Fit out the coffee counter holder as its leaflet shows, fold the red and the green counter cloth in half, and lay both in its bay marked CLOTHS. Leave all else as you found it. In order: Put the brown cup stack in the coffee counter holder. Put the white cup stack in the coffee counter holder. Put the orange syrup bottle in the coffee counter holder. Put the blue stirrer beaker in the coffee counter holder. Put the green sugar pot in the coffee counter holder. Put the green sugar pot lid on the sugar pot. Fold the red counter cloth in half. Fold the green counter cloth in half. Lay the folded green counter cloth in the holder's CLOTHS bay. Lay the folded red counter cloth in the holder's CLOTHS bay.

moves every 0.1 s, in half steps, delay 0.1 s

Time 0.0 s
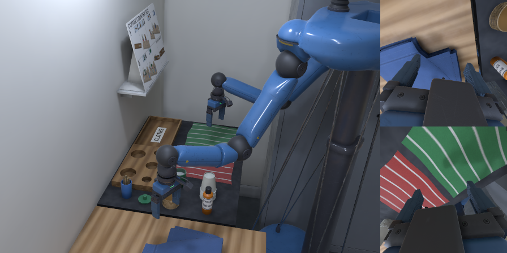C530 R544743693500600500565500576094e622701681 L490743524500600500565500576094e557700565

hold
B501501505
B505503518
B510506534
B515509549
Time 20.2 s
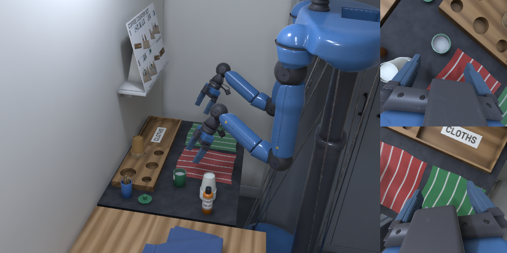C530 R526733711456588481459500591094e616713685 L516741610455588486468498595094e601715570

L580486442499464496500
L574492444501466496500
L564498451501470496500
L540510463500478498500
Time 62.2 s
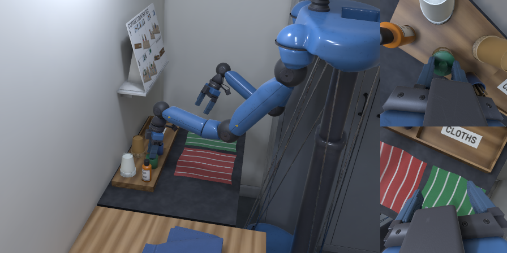C530 R526734710456588481459500591094e616713685 L468754630481598495473500596038e550700597

R491512480507486494460 L547486513
R487516474509482494460 L562482517500498500500
R486520470511478493470 L565488512501486498500
R486522469513476493500 L555496506503474497500
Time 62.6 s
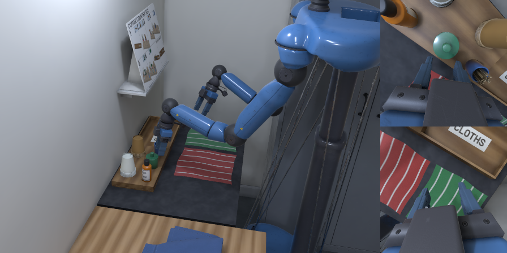C530 R524737706462591480448497586055e614713685 L479751633481598494471500596046e557704596

R483522467513474493500 L540502502505468497500
R483522467510474491500 L528506497507466496500
R484522469510474491500 L521508495505466495500
R484522469512474491500 L519508495505466495500
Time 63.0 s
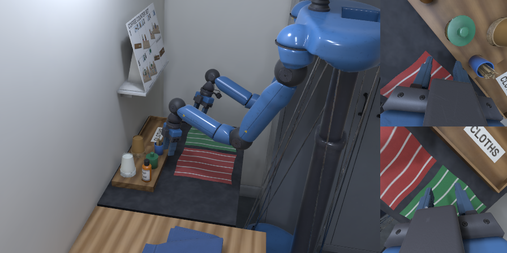C530 R520742698472594482432494573046e609712684 L487752633485599494448497585046e563707595

R486522469513476493500 L517508496505466497500
R486520469513476493500 L517508494505466497500
R486520469510474491500 L515508494505466497500
R484520469510474491500 L515510494505466497500
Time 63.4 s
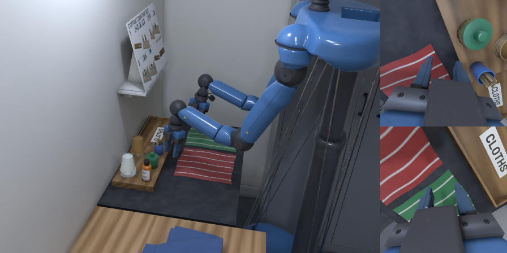C530 R517747691481597487419492558046e604711683 L491754632490599495427496569046e564708594

R484522469513476493500 L513510495505468497500
R482522470513476493500 L513508495505468497500
R484520469511474493500 L515508494505466497500
R484520471511476493500 L515510494507466496500
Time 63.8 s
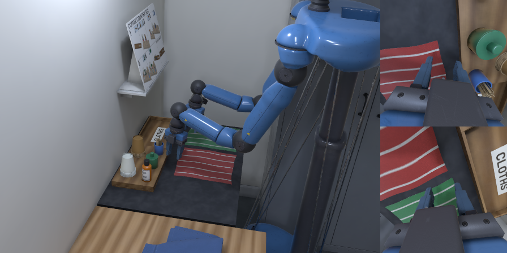C530 R513752685490599493409493540046e598709680 L494756630493600497412496548046e566709592

R485520473511478493500 L515510494507468496500
R485516475509480494500 L513508495505470497500
R491512480507484494500 L510506498503476497500
R492508485505488497500 L506504499501484498500
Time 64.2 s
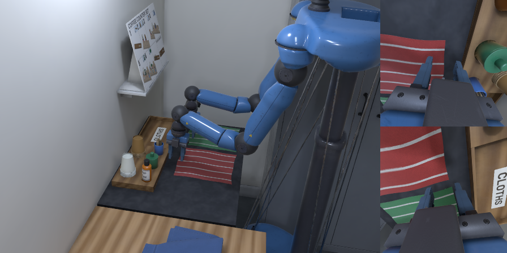C530 R510756679496600499403496524046e592707678 L497758629497600500403497525046e568710590

L504502499
hold
R500500500500500500500
L500498500
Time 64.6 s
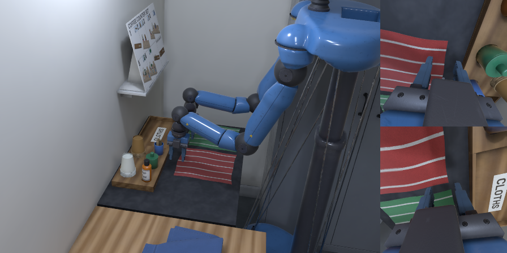C530 R509757677497600500402497520046e590706677 L498758629497600500402497520046e568710590

hold
hold
R500508500e500510500 L500510500e500510500
R502526500e500528500 L500526500e500528500
R502542501e502540500 L500540500e502540500
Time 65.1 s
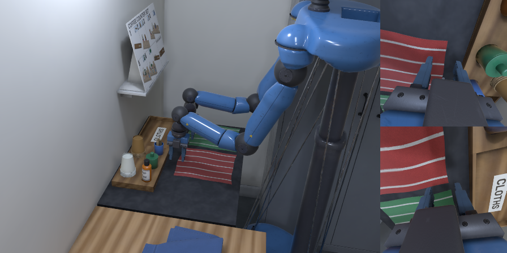C530 R509758677497600501402497520046e590706677 L498759629497600500402497520046e568710590

R500546500e500542500 L500546500e502542500
R498544500e500540500 L500546500e502542500
R500536500e500540500 L500536500e500540500
R500520500e500530500 L502520500e500530500
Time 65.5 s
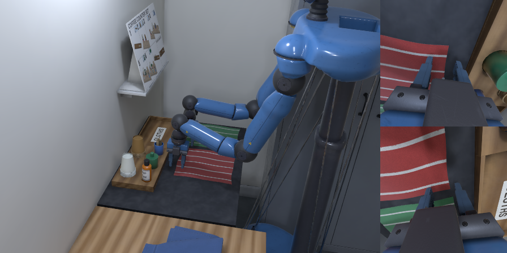C530 R509768677497600501402497520046e590715677 L498769629497600500402497520046e569720590

hold
L500500500
R502500500
hold
